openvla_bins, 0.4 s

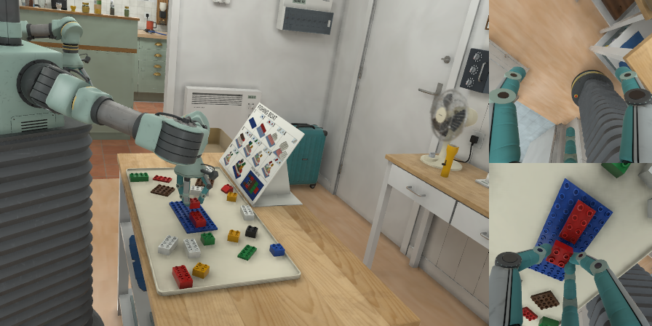R -174 116 1313, -12 93 34, -90 4 -43, 17, tips 0 -40 146, 5 1 147, -5 2 147. L -711 -304 1762, -12 93 35, 99 8 10, 142, tips 0 82 147, 71 -41 147, -71 -41 147. Base. Camera 648, 12 -93 -35

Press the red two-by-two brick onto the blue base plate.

126 136 130 126 127 129 63 128 128 128 128 128 128 128 128 128 128 128 128 128 128 128 255 128 128 128 128 128 128 128 128 128 128 128 128
